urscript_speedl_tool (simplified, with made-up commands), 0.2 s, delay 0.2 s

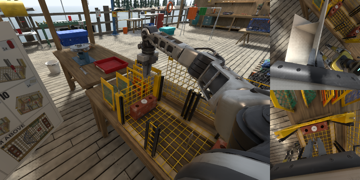R 66 315 583, 0 100 0, 77 0 64, 17. L -305 56 76, 10 94 33, 96 0 -28, 3. Base. Head -40 36. Camera 1357, 0 59 81, 100 0 0

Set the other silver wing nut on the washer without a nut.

right: speedl(in_tool([-0.006, -0.008, 0.181, 0.00, 0.00, 0.00]), a=5)
right: rq_move(228)
left: speedl(in_tool([0.000, 0.000, 0.000, 0.00, 0.00, 0.00]), a=5)
left: rq_move(255)
set_base([0.002, 0.000, 0.00])
set_head([0.00, 0.00])
